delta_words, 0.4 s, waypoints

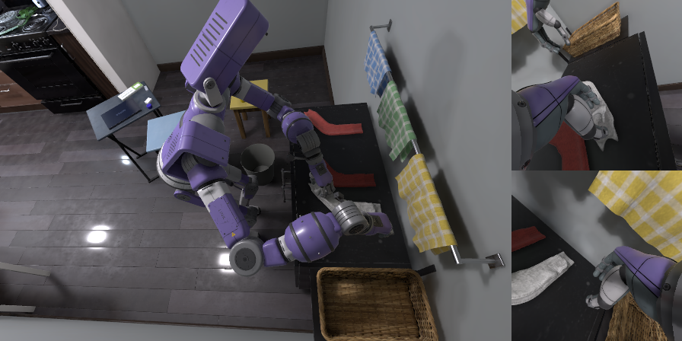R 255 831 252, 1 100 0, 99 0 12, 42, tips 15 18 124, 21 75 125, 4 75 125, -13 76 121. L 124 924 461, 0 100 0, -49 0 87, 49, tips 15 -15 124, 21 -79 126, 4 -79 125, -13 -80 122. Base. Camera 1750, -13 84 52, 99 15 0

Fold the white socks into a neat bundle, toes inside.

R left 17 up 13 near 48 ccw 5 close 1t500500500i500500500m500500500r500500500 L down 11t500500500i500500500m500500500r500500500 B500500500
